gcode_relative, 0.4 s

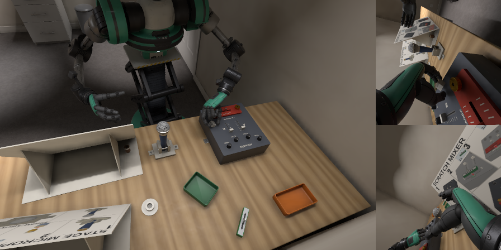R 393 -299 212, 45 88 16, 89 -46 0, 96, tips 15 -12 123, 21 106 124, 4 106 125, -13 107 122, -28 104 102. L 552 55 94, 59 -10 -80, 17 99 0, 32, tips 15 -23 124, 23 -70 125, 6 -70 125, -10 -41 65, -22 -40 58. Base. Camera 983 -368 744, -54 36 -76, 48 88 8

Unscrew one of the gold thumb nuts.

T2 G91 G1 X0.3 Y0.1 Z7.5 A0.0 B0.0 C0.0 S31.9
T2 M100 (ring) 0.0 0.1 1.1
T2 M100 (little) 0.7 1.1 2.0
